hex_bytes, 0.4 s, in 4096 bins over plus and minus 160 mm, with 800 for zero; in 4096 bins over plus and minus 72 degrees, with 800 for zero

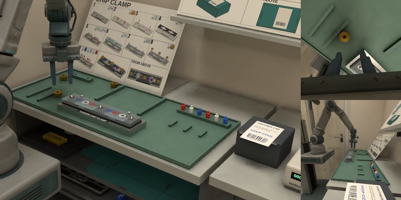R -256 541 1308, 0 100 0, 96 0 26, 39. Camera 620, 2 42 91, 100 -4 0

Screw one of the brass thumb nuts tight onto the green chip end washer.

9407859148037FB56DA46
